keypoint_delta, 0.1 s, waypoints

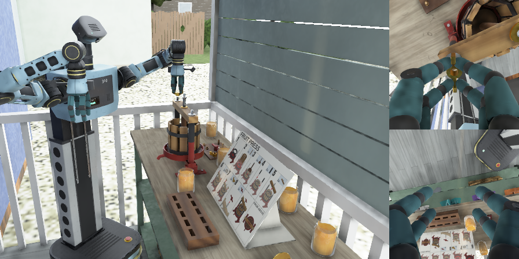R -394 353 1104, 0 100 0, -12 0 99, 57, tips 19 -37 131, 19 37 132, -19 36 131, -19 -36 131. L -80 386 1654, 0 100 0, -13 0 -99, 0, tips 18 7 130, 19 -9 130, -19 -7 131, -19 9 130. Base. Camera 742, 1 34 94, 100 -2 0

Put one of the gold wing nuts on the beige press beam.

R501500500497501503500500495t500500500i500500500m500500500r500500500 L499503501501501505499501497t500487493i500522488m500522487r500478488 B500500500
